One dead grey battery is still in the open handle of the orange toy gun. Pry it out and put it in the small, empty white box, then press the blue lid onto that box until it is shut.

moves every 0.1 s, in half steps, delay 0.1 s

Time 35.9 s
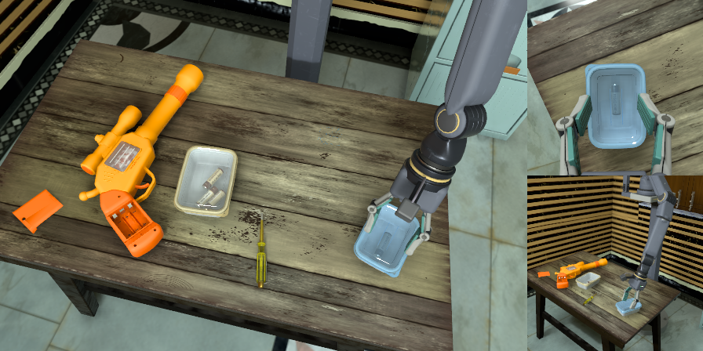C558 R556663326478592467415499553062e570548386

hold
hold
R503520507
R501522508
R503524509
R503528509
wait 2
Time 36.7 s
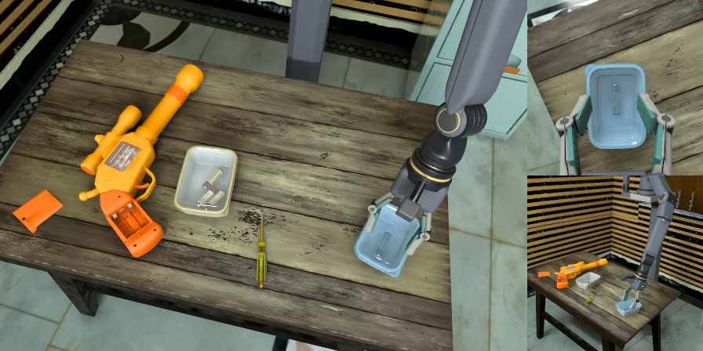C558 R556663326478592466415499553063e570549386

R501520508
R500514507
R500518507
R501524508
R503530509
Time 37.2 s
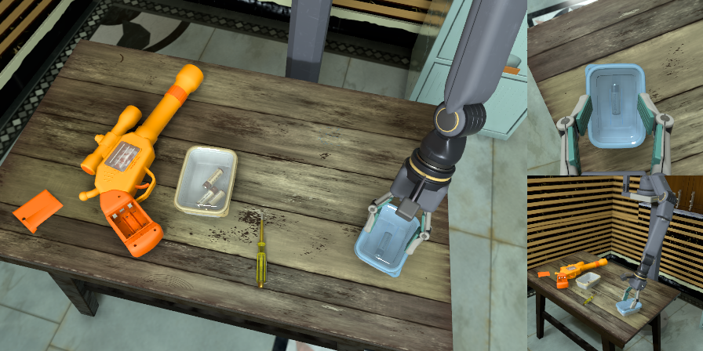C558 R556663326479592466415499552061e570548386

R504534512
R504534512
hold
hold
R499514509
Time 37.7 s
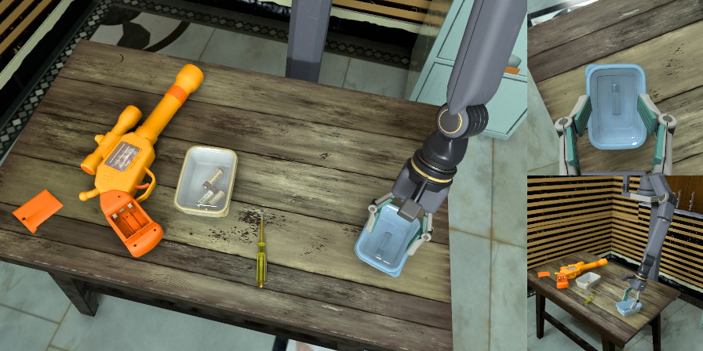C558 R556663326478591466415498552064e571549387

R498490506501502496531
R502464511
R513438516
R520428531
R524428539
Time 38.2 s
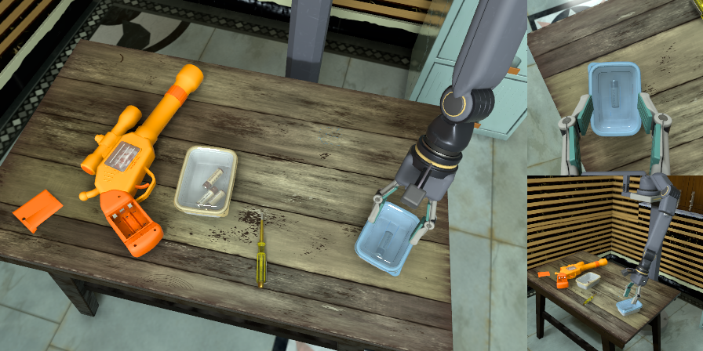C558 R557653329479592466415500553062e576534386

R522444532
R514464522
R510474517
R510476514e503470500
R504486508
